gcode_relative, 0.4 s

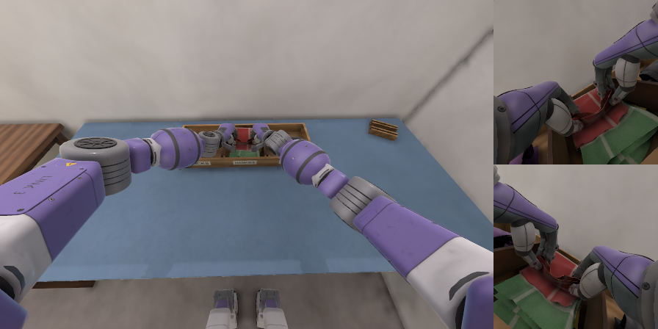R 658 -32 54, 31 24 -92, 92 17 36, 2, tips 15 38 124, 21 56 125, 4 55 125, -13 55 121. L 657 55 54, 32 -24 -92, -92 16 -36, 6, tips 15 -37 124, 21 -58 125, 4 -58 125, -13 -58 122. Base. Head 0 54. Camera 123 0 599, 59 0 -81, 0 -100 0

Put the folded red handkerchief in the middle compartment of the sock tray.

T1 G91 G1 X-2.3 Y0.7 Z9.2 A0.0 B5.6 C0.0 S14.6
T1 M100 (thumb) 0.1 -5.3 -0.3
T1 M100 (index) -0.4 3.1 -0.3
T1 M100 (middle) 0.0 4.8 -0.3
T1 M100 (ring) 0.0 5.4 -0.1
T2 G91 G1 X-1.8 Y-0.7 Z8.5 A0.0 B5.6 C0.0 S17.1
T2 M100 (thumb) -0.1 2.2 -0.1
T2 M100 (index) 0.0 -2.8 -0.1
T2 M100 (middle) 0.0 -3.0 -0.1
T2 M100 (ring) 0.0 -3.5 0.0
